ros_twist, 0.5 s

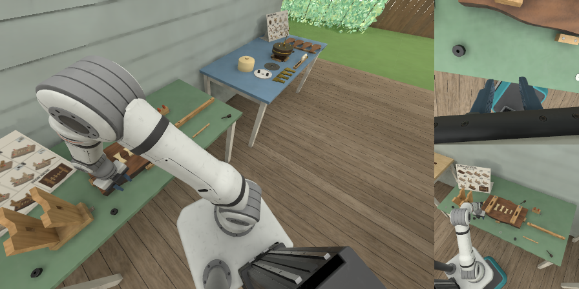R 391 378 143, 1 1 -100, 61 -79 0, 38. Base. Camera -12 117 777, 52 -27 -81, -46 -89 0

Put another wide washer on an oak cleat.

twist: {linear: {x: 0.063, y: -0.170, z: -0.041}, angular: {x: 0.00, y: 0.00, z: 0.20}}
gripper: {position: 0.046}
cmd_vel: {linear: {x: 0.000, y: 0.000}, angular: {z: 0.000}}
